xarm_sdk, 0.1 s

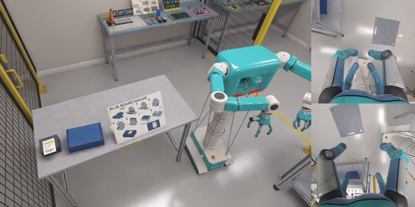R 453 -172 1185, 15 -1 -99, -63 77 -10, 100, tips 0 -57 123, 57 0 123, 0 57 123, -57 0 123. L 503 151 1146, 33 0 -94, 82 -49 29, 36, tips 0 24 123, 25 0 123, 0 -25 123, -24 0 123. Base. Camera 922 -1063 2185, -63 25 -74, 32 95 5
right.set_servo_cartesian([453.4, -172.3, 1185.4, -174.4, 6.2, -140.1])
right.set_gripper_position(674)
right.move_thumb(0.0, -56.8, 123.0)
right.move_index(56.7, 0.0, 123.4)
right.move_middle(0.0, 56.6, 123.0)
right.move_ring(-56.6, 0.0, 123.1)
left.set_servo_cartesian([503.4, 151.2, 1146.4, 163.1, -9.4, 61.8])
left.set_gripper_position(240)
left.move_thumb(0.0, 24.5, 123.4)
left.move_index(24.5, 0.0, 123.2)
left.move_middle(0.0, -24.5, 123.1)
left.move_ring(-24.1, 0.0, 122.9)
base.move(0.0, 0.0, 0.0)

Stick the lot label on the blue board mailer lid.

right.set_servo_cartesian([452.5, -172.3, 1185.9, -174.4, 6.2, -140.1])
right.set_gripper_position(677)
right.move_thumb(0.0, -57.0, 123.0)
right.move_index(57.0, 0.0, 123.4)
right.move_middle(0.0, 56.9, 123.0)
right.move_ring(-56.9, 0.0, 123.1)
left.set_servo_cartesian([502.5, 150.8, 1146.8, 163.1, -9.4, 61.8])
left.move_index(24.8, 0.0, 123.3)
left.move_middle(0.0, -24.8, 123.2)
left.move_ring(-24.4, 0.0, 123.0)
base.move(27.2, 1.8, -3.5)
